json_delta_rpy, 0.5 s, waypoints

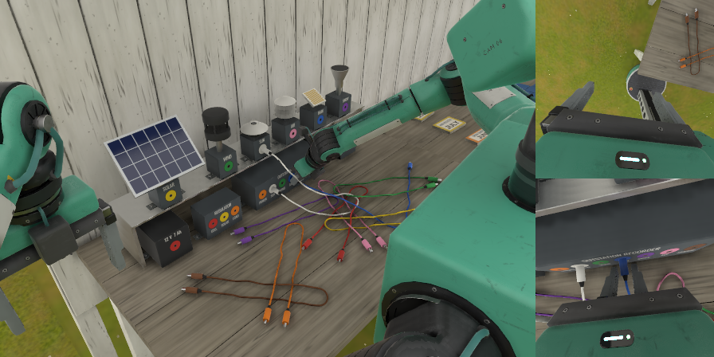R 716 -377 58, 56 -4 -83, -7 -100 0, 24. L 413 389 453, 0 0 -100, 0 -100 0, 110. Base. Camera 18 453 814, 58 -58 -57, -73 -68 -5

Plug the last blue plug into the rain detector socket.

{"right": {"position": {"x": -49.8, "y": -47.6, "z": 77.0}, "rotation": {"roll": -0.3, "pitch": 0.8, "yaw": -10.0}}, "left": {"position": {"x": -0.3, "y": -0.1, "z": 0.0}, "rotation": {"roll": -0.2, "pitch": 0.4, "yaw": 0.0}}, "base": {"forward": 0.2, "left": 0.1, "turn_left": 0.0}}
